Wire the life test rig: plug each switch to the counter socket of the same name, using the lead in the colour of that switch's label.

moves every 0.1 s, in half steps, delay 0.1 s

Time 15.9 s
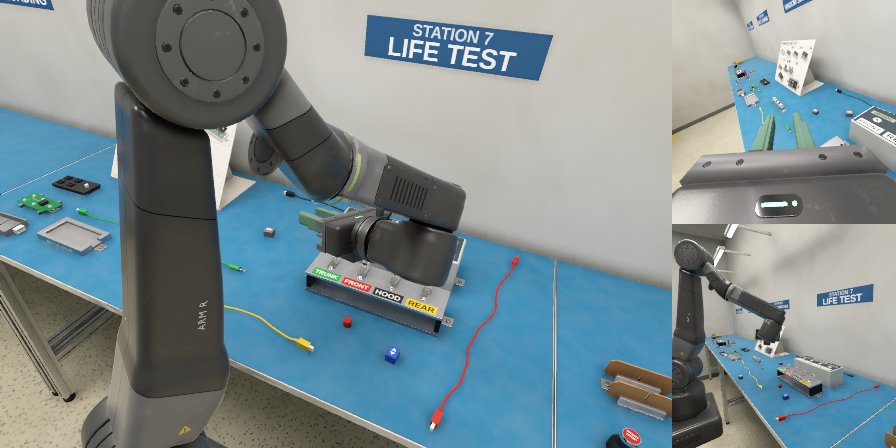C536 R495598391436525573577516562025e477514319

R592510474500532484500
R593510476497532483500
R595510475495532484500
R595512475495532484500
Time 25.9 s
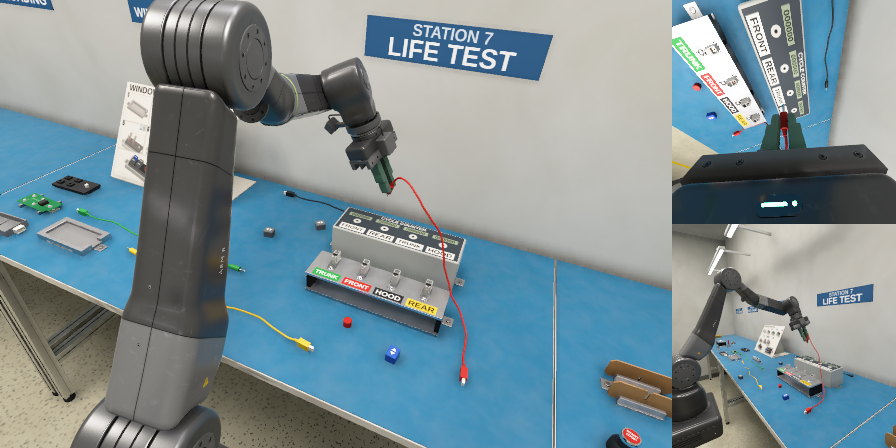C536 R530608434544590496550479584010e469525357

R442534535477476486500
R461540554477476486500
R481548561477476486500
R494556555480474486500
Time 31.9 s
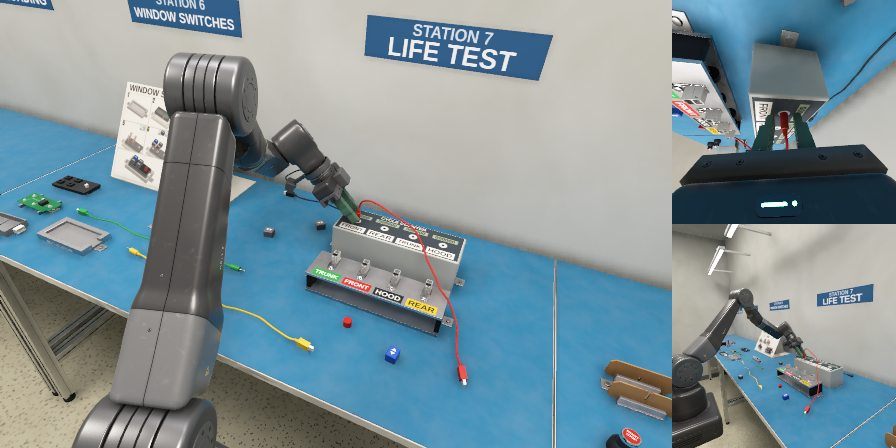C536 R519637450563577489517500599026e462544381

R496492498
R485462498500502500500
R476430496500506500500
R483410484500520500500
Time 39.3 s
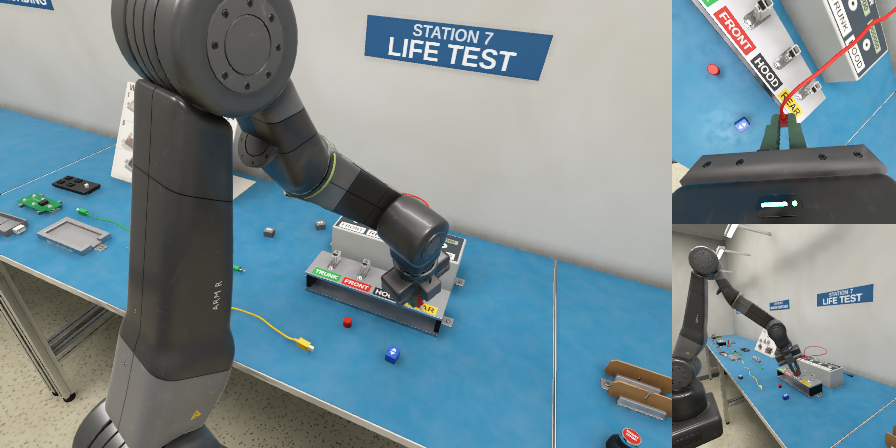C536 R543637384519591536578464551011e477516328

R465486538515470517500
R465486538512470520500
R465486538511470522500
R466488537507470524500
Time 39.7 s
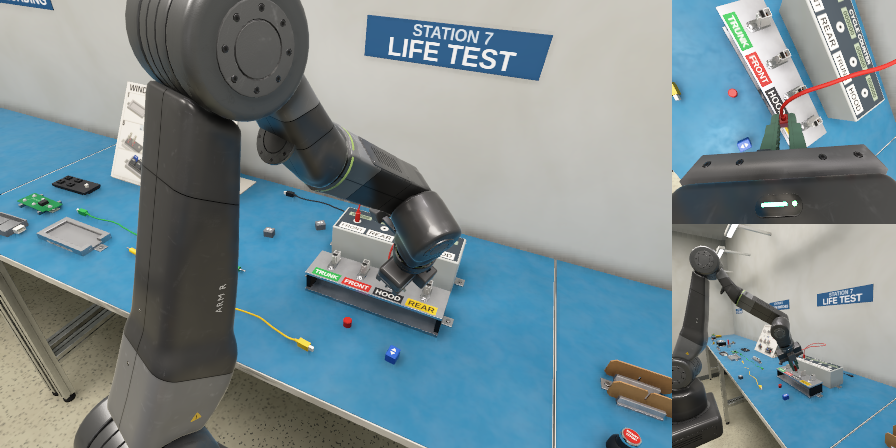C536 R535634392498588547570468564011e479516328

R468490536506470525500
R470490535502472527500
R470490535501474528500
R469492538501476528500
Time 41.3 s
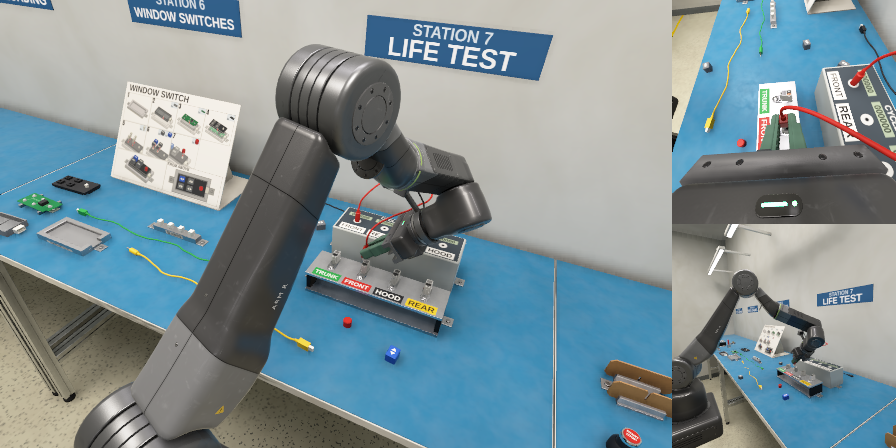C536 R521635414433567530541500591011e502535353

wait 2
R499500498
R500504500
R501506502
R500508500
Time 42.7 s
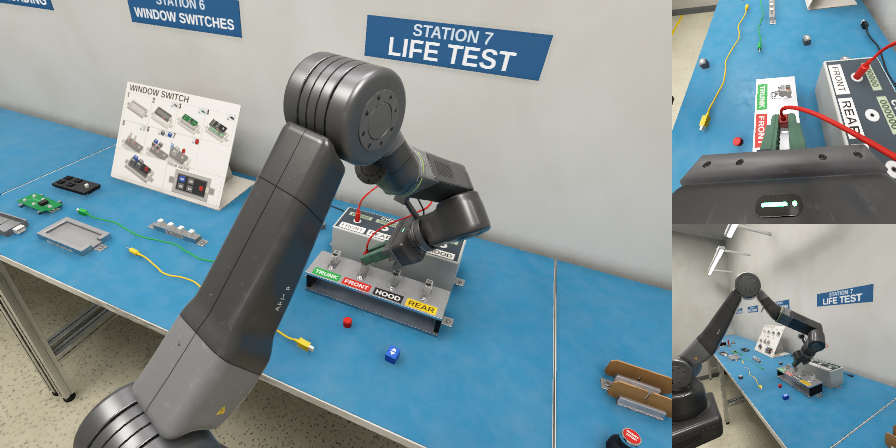C536 R521639414432567530541500591011e504538355

R498520501
R498520501
R500522500
R498500501499500498500
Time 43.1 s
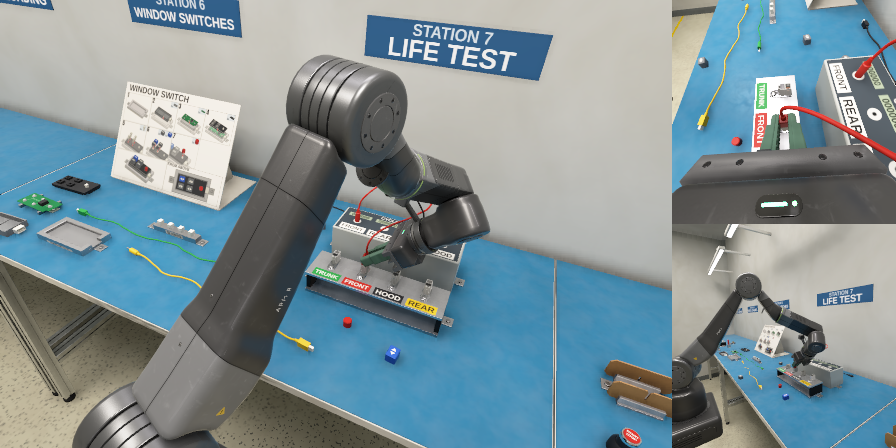C536 R521640414432566531541500591011e505538355

hold
hold
hold
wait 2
R500498500
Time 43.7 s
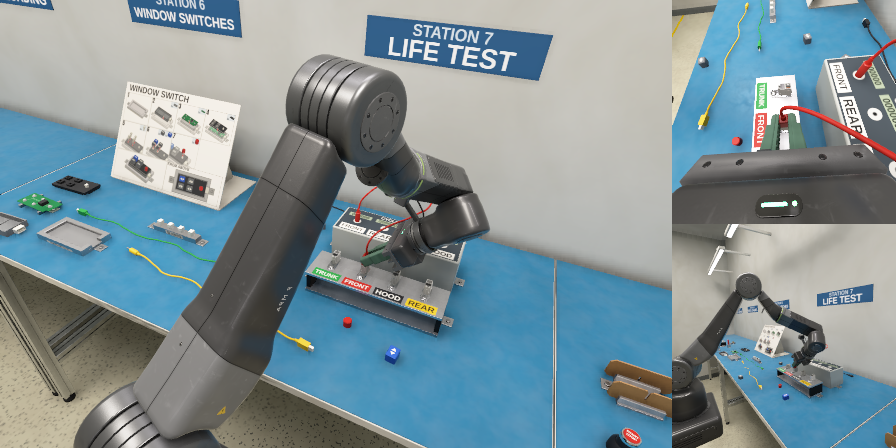C536 R521640414432567530541500591011e504538355

R500496500
hold
hold
R499498498500500500500
hold
hold
hold
R499498498500500500515
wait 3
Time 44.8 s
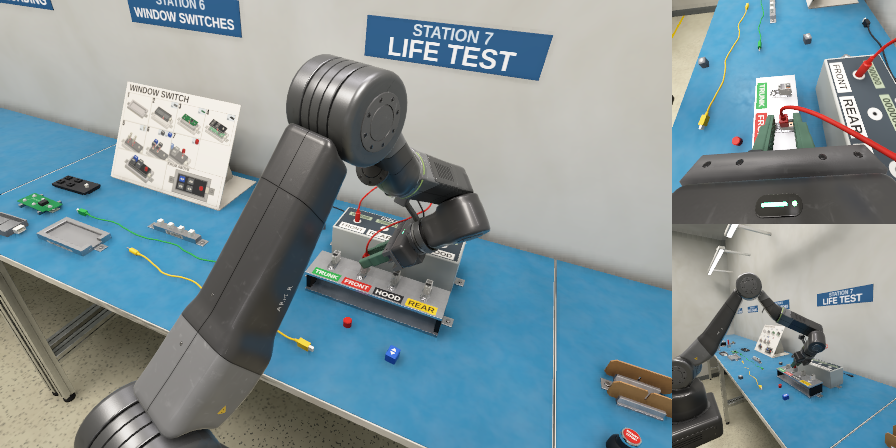C536 R521640414432567530541501591026e504538355

R504488495501500497500
R522462489500502496500
R531434486499502491500
R527420486500500477500
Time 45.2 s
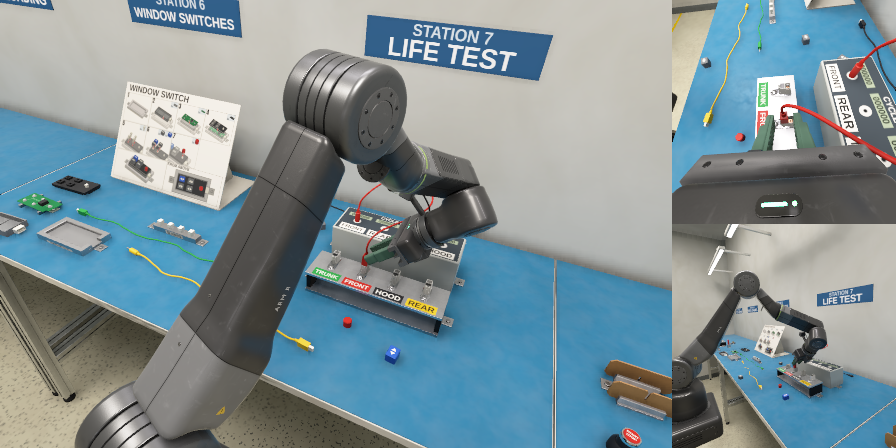C536 R525634413434569530542500591026e504536353

R514414489498500466500
R502408496496502463500
R489410502495504461500
R468418505495504461500
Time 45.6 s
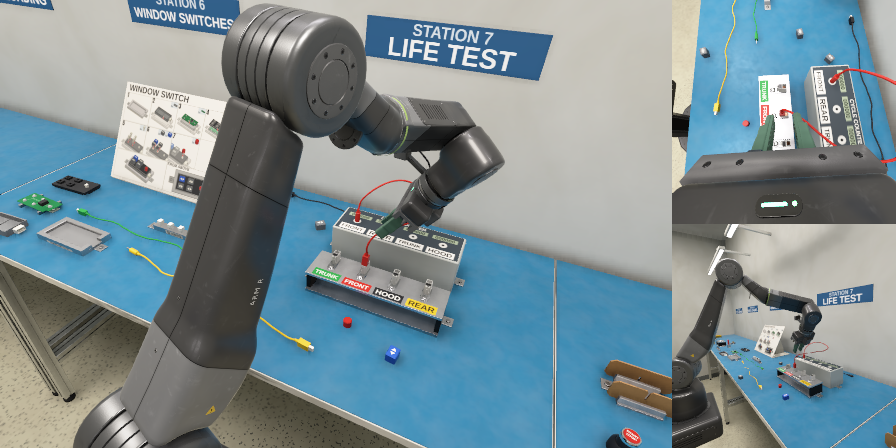C536 R528615411453583529541491591026e491525344

R443432511496504463500
R422454517495504465500
R409476520494506466500
R403494522492506467500
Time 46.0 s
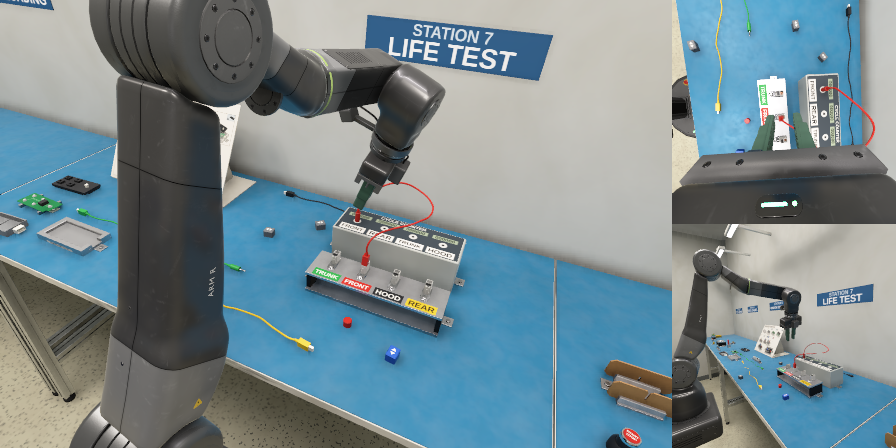C536 R514602415479594527541483590026e472516333

R402506520490506469500
R402512520488506470500
R403514522488508472500
R403514522486508473500
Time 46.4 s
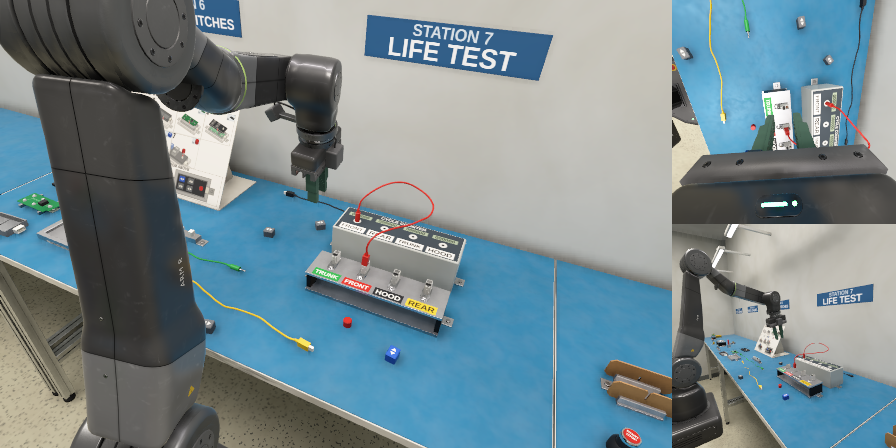C536 R493604419504598519541481589026e459513328

R405518521483506473500
R406526519481506472500
R411534519479506473500
R417544518476506472500
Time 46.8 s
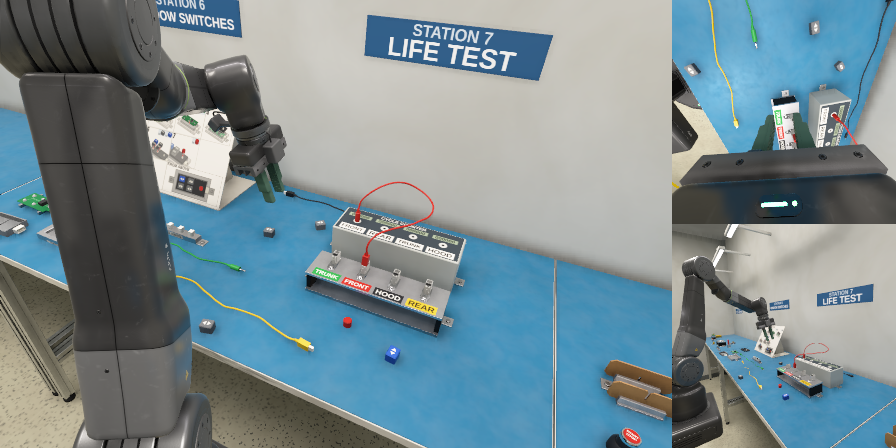C536 R472609424526596505541484590026e451515335

R425554515476506472500
R436562513476504472500
R448568511474502473500
R459572509474502473500
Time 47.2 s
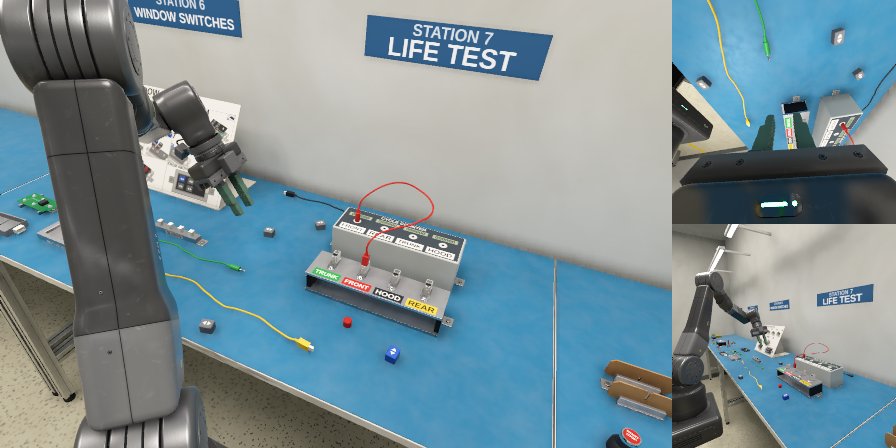C536 R456621428546588486542492590026e439524354

R466576506477502474500
R470584504483500480500
R472588503488500488500
R476582503494500494500
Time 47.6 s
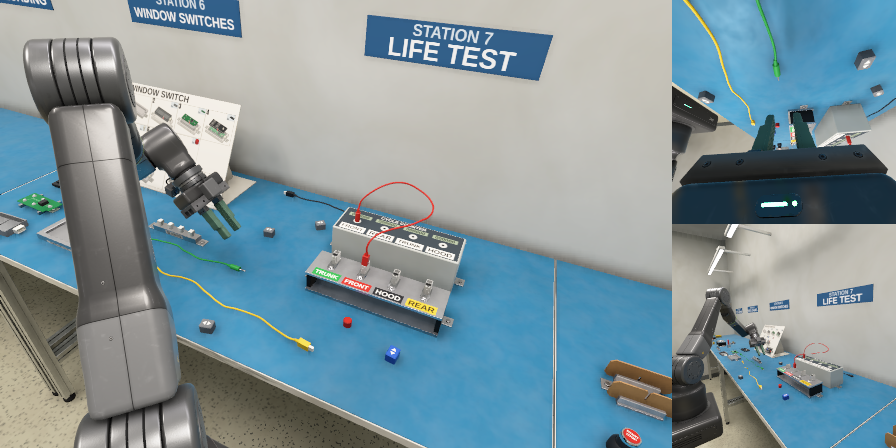C536 R448639430560575473542499591026e427539372

R482566501
R492532498
R499506498
hold
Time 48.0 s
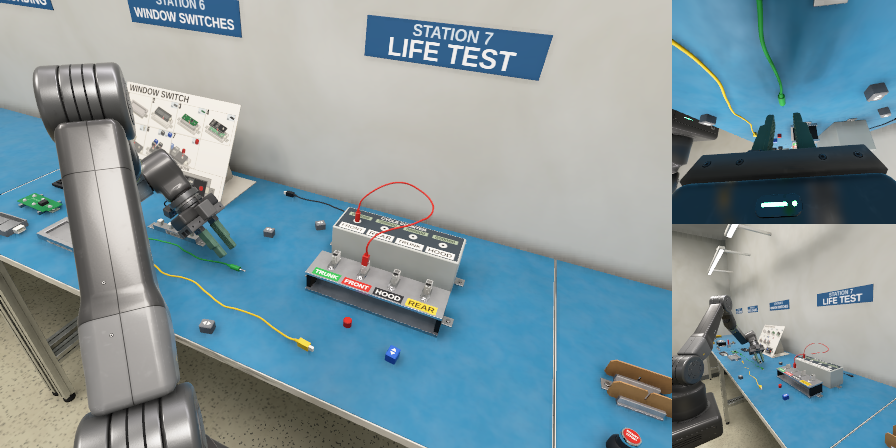C536 R444651431562573472542500591026e421548379

hold
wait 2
R502498496
R504498495
hold
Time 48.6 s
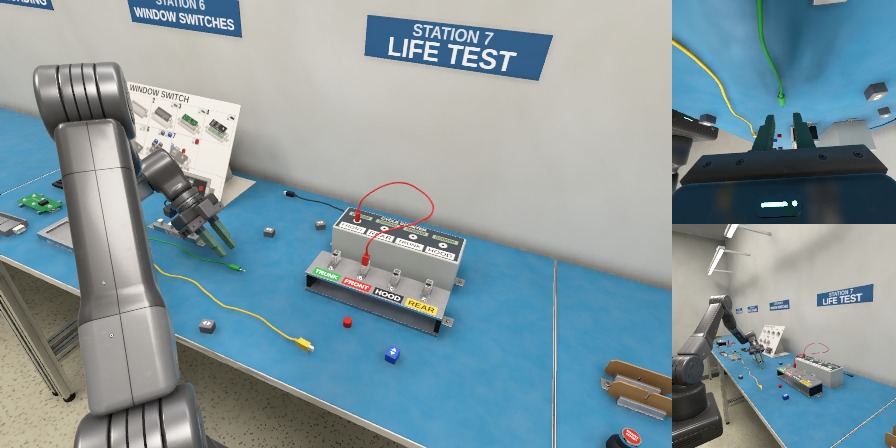C536 R445651431562574472542500591026e421548379

hold
hold
R508518493501500502500
R514536489
R516540488
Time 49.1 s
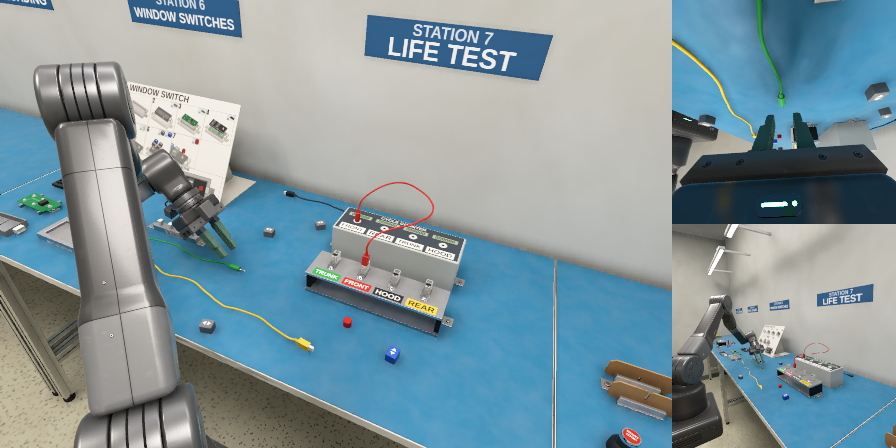C536 R445652430561574472542500591026e422548379

R511536491
R506524494
R503512498
hold
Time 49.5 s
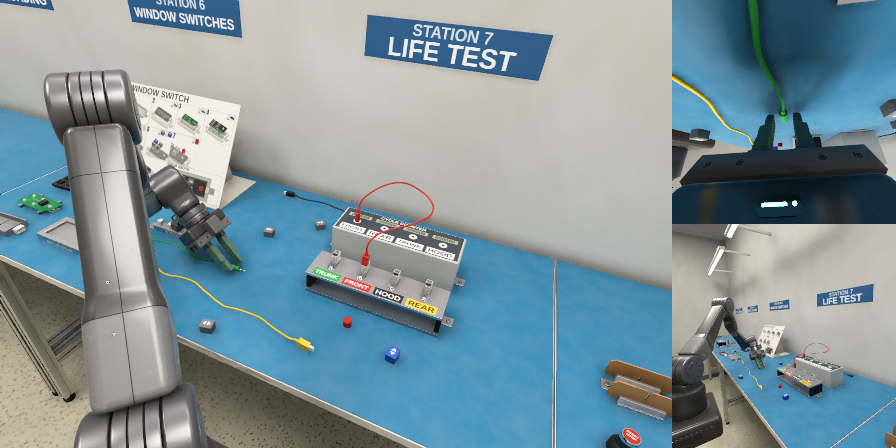C536 R448660429561574472542500591026e422551382

hold
R499498498500500500474
hold
hold
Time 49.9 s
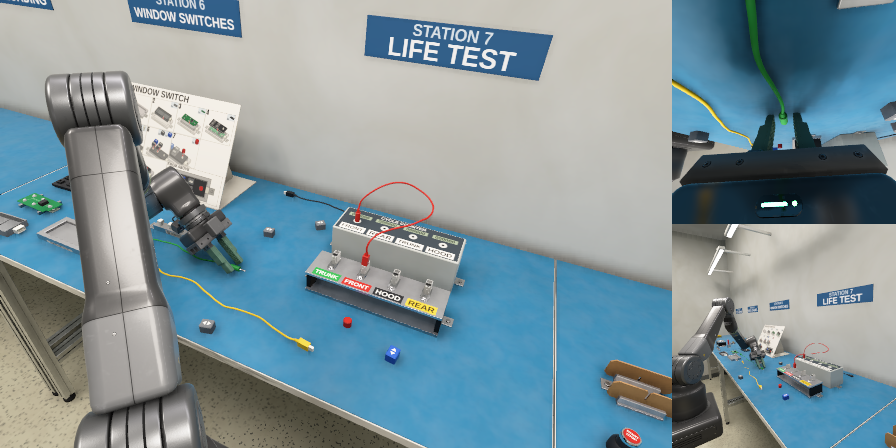C536 R448661429561574472542500591026e422551382

hold
hold
hold
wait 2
R504470495509500506500
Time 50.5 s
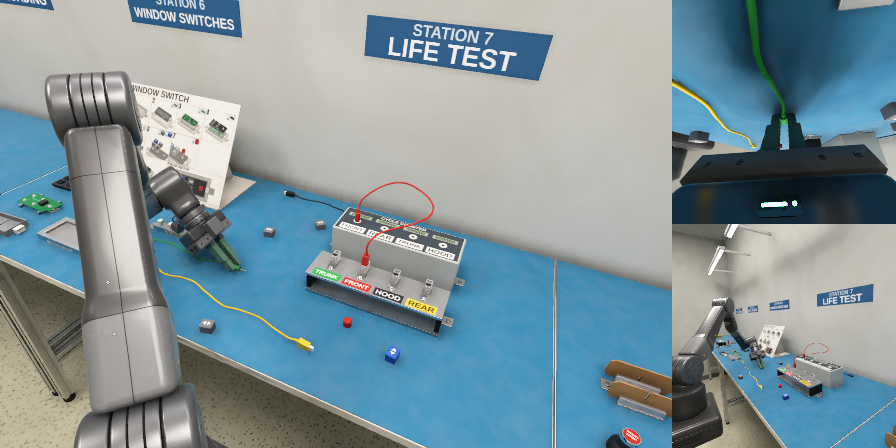C536 R448661429561574472542500591010e422551382

R509444495516500514500
R515432491523498519500
R520432488526498519500
R527432486527498521500
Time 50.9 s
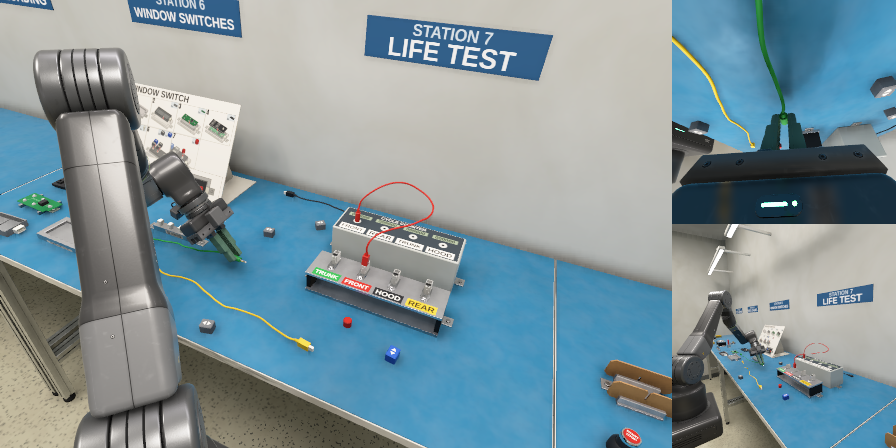C536 R449651428554582481541494591010e427540373

R533434485528498523500
R541438479528496523500
R548440475529494520500
R557442475529494520500
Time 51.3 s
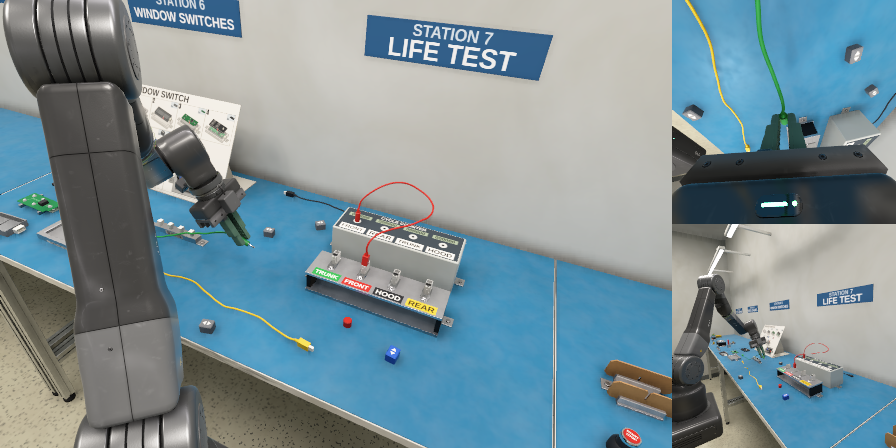C536 R456637425540592500542482589010e438524355

R567444476527494521500
R579452480526492519500
R585460486525492518500
R586470492520492518500
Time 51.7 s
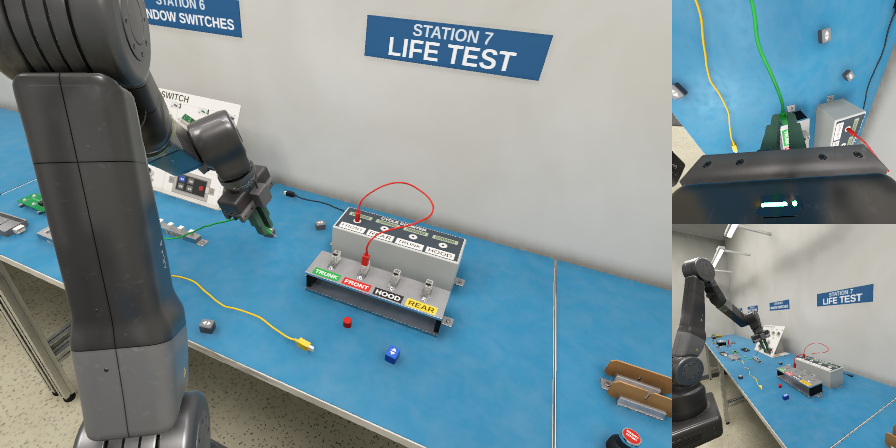C536 R471625420524594522541470586010e450515334

R585478497517492516500
R583484501512492516500
R579488503509490515500
R578492504508490516500
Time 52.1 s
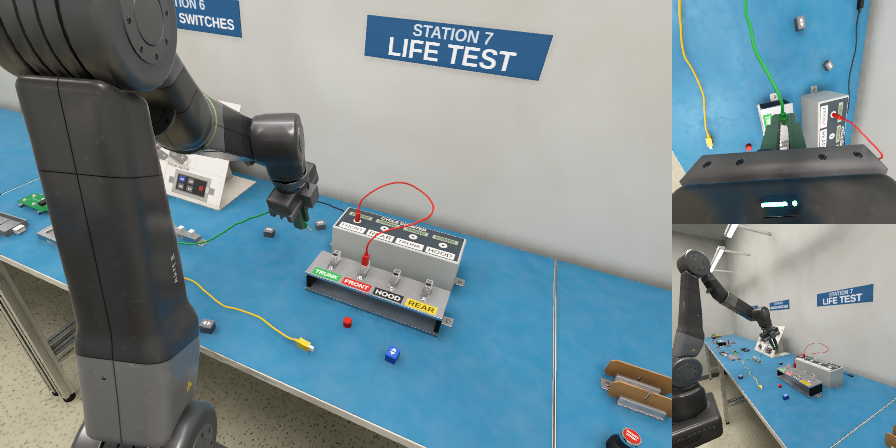C536 R490620419510593536540464584010e457513328

R581494507506490517500
R588496510504490521500
R592496509501490525500
R593498511499490529500
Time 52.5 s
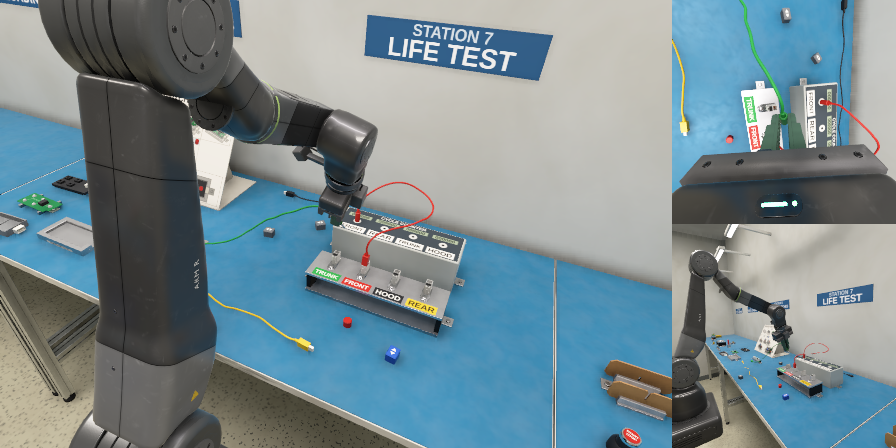C536 R508619421493591540539465585010e467515333

R592498512498490532500
R589500516496492533500
R585502521496494533500
R578506525496494535500
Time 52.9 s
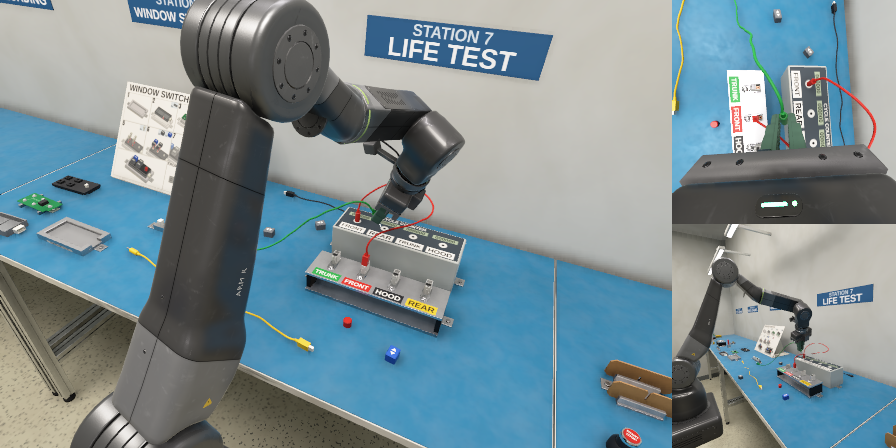C536 R529619424469587537540476589010e486524346

R573510531496496535500
R562518537496496535500
R552526539496498533500
R535542530496500528500
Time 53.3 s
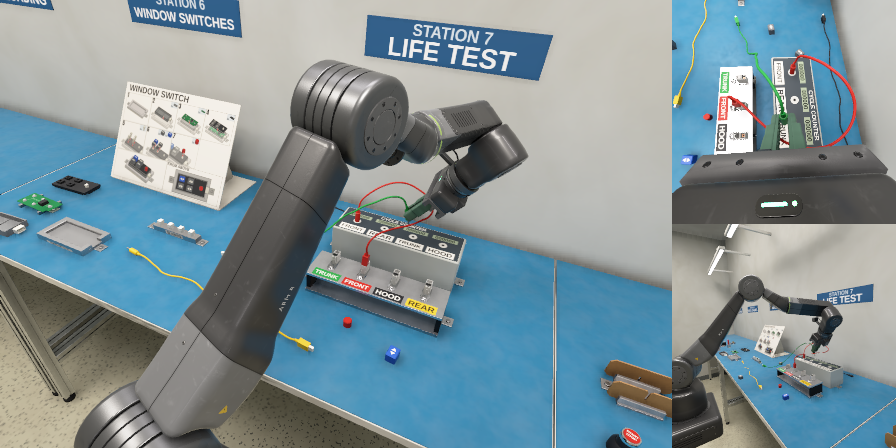C536 R546621431445577533541491591010e508543359

R519548519497500523500
R507532508499500514500
hold
hold
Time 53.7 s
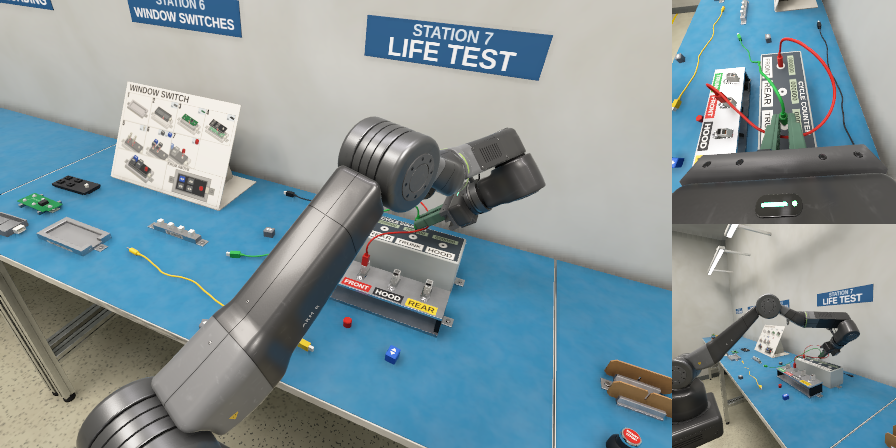C536 R552630436432567531541500591010e519559365

R496498500
hold
hold
R496498500
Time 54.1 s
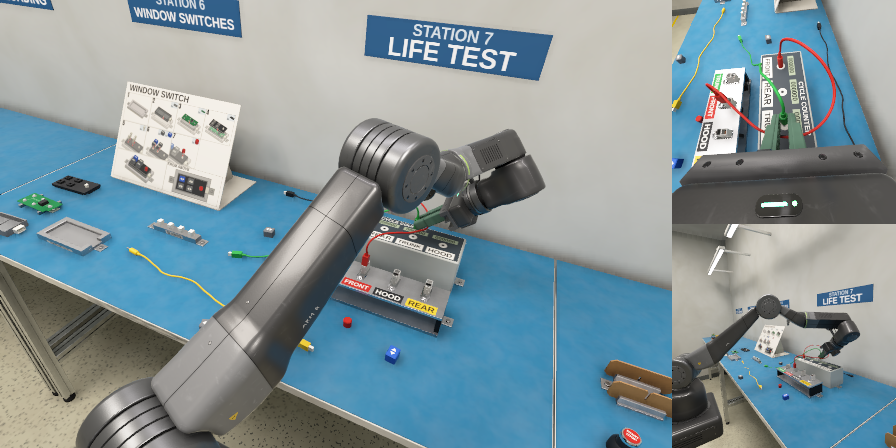C536 R552630436432567531541500591010e519559366

R494498501
hold
hold
hold
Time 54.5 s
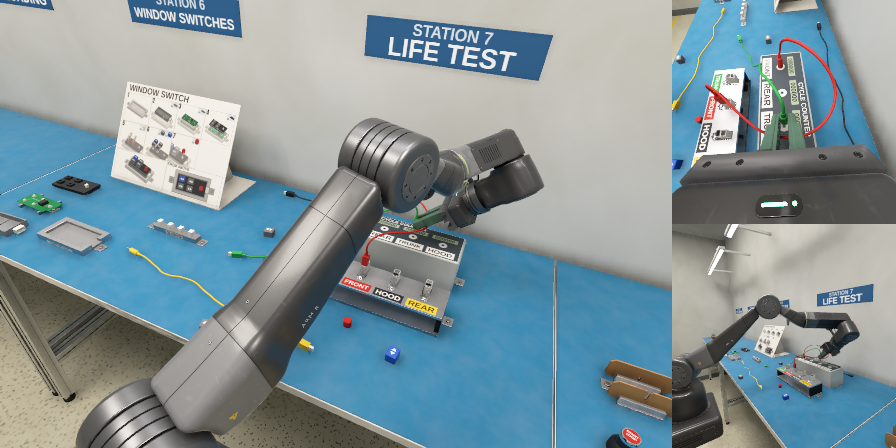C536 R551630436433567531541500591010e519559366

R496500498
R495504496
R495506496
R498508497
R499508498
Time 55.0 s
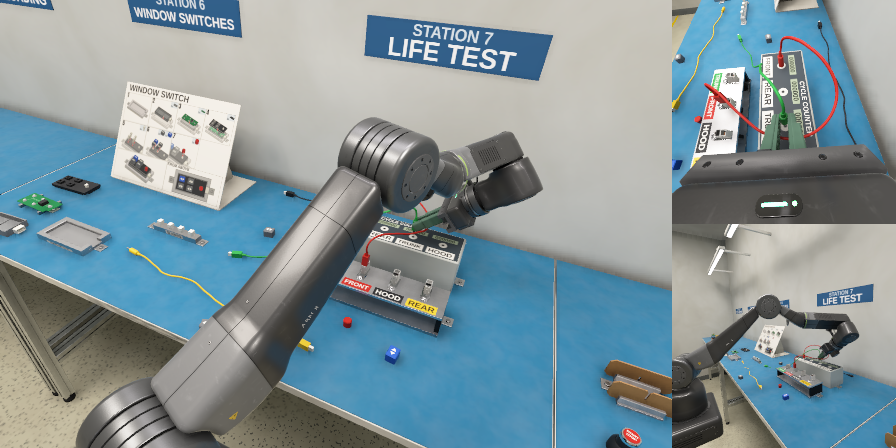C536 R551632436432567531541500591010e519559366

R497508499
R497508499
R497510499
R497510499
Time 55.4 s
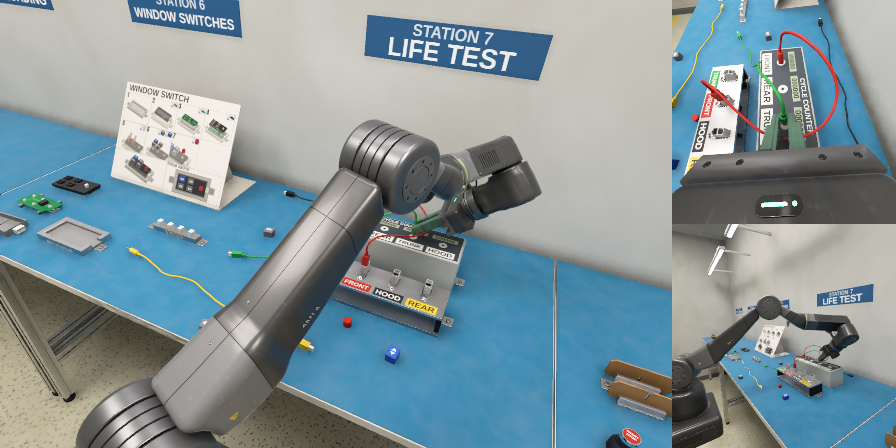C536 R551634436432567531541500591010e519560366

R497510499
R497512499
R497512499
R497514499
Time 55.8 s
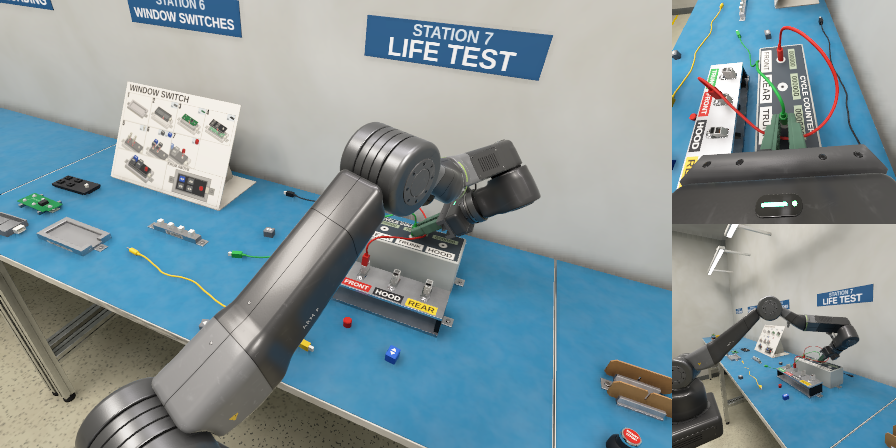C536 R551635436432567531541500591010e520561366

R497516499
R497520499
R497518499
R497522499
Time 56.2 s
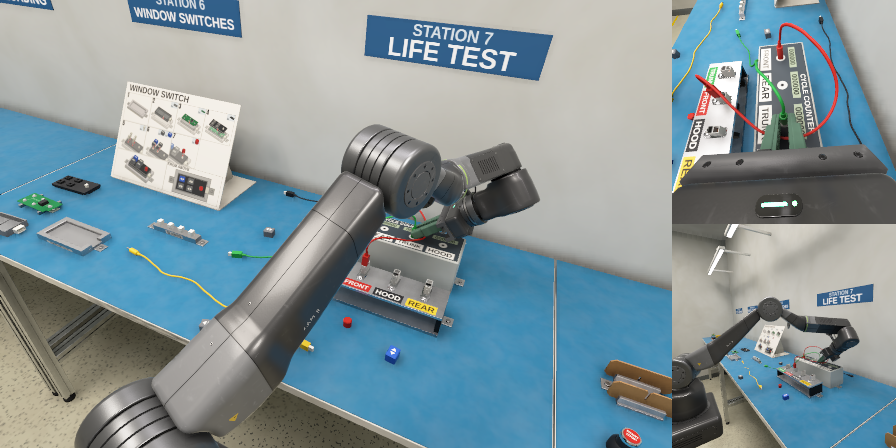C536 R551637436432566531541500591010e520562367

R497526499
R497500499499500498500
hold
hold
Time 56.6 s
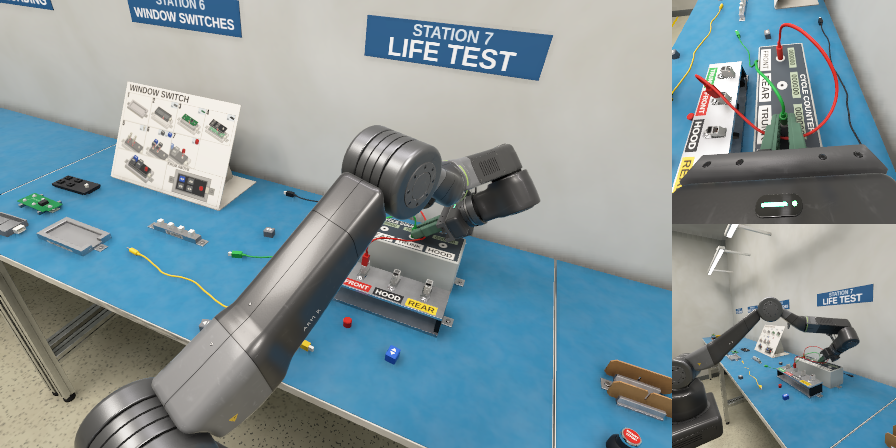C536 R551637436432566531541500591010e521562367

hold
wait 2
R496498498499500498500
R496496498
hold
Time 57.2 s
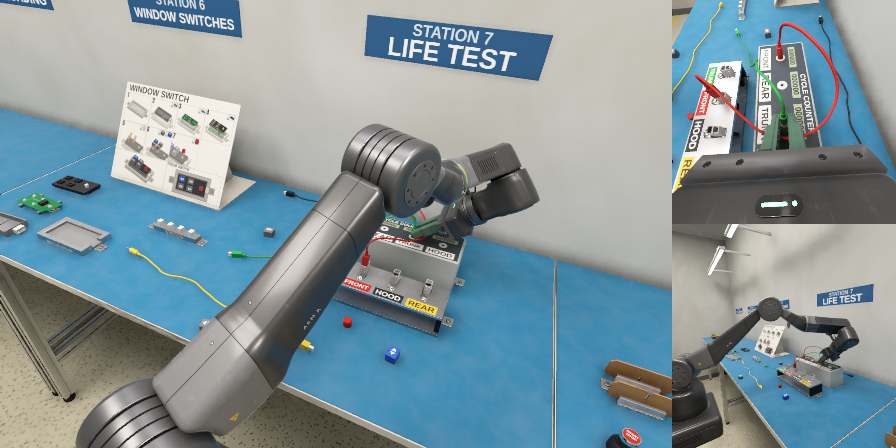C536 R551637436432567531541499591010e520561366

hold
R498494497499500498516
hold
hold
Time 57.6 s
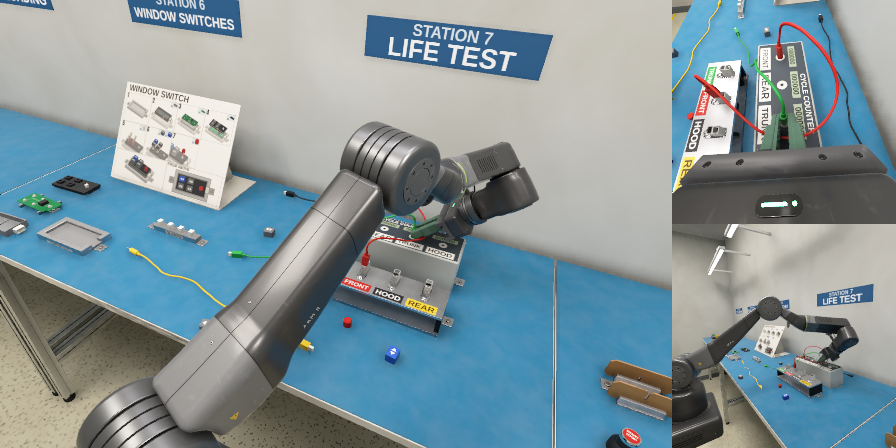C536 R551637436433567531542499591010e520561366

hold
R499496498
hold
R503484498
